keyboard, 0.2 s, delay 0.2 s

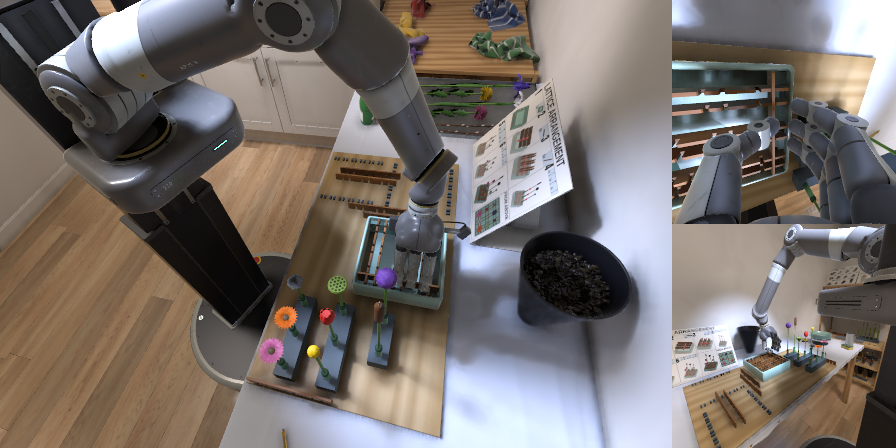R 109 722 366, -8 93 -35, -25 -36 -90, 11, tips 0 -18 176, 30 16 178, 0 16 178, -30 16 178. Base. Camera 835, -8 80 59, 100 10 0

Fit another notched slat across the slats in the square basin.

> a20 r43 w1
